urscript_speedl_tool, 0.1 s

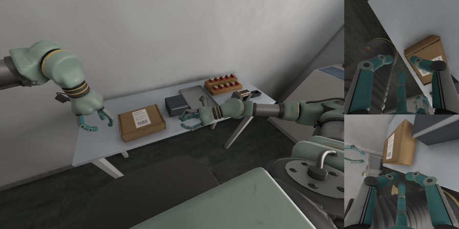R 54 451 361, -89 44 7, 43 89 -16, 22, tips 0 -19 147, 17 9 147, -17 9 147. L -276 361 279, 0 100 0, -37 0 93, 44, tips 0 30 147, 26 -15 147, -26 -15 147. Base. Head -20 48. Camera 547, 0 75 67, 100 0 0

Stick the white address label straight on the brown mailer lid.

halt
